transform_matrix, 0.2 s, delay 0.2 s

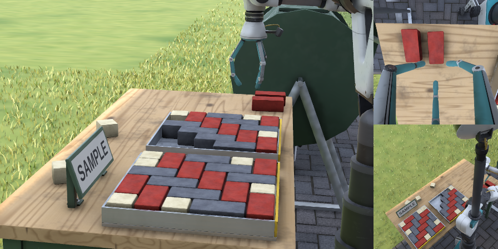R 223 -615 87, -1 1 -100, 64 77 0, 65, tips 0 -39 199, 34 20 199, -34 19 199. Base. Camera 502 1377 518, -3 -96 -28, -100 3 2
matrix: -0.768 0.640 -0.008 0.223 0.640 0.768 0.006 -0.615 0.010 -0.001 -1.000 0.087; gripper: 0.065; thumb: 0.000 -0.039 0.199; index: 0.034 0.020 0.199; middle: -0.034 0.019 0.199
base: 0.000 0.000 0.000

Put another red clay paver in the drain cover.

matrix: -0.775 0.632 0.000 0.175 0.632 0.775 0.002 -0.676 0.001 0.002 -1.000 0.076; gripper: 0.066
